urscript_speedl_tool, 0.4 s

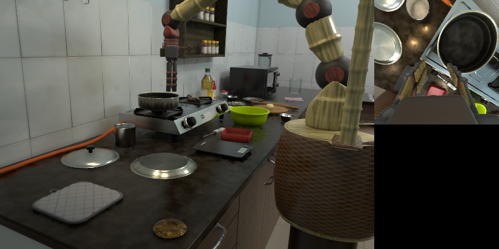R -70 171 1380, 0 100 5, -16 -5 99, 61. Base. Camera 425, 1 25 97, 100 -2 0

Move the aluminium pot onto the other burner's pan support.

speedl(in_tool([0.083, 0.023, -0.001, -0.02, 0.01, -0.30]), a=5)
rq_move(190)
set_base([0.000, 0.000, 0.000])
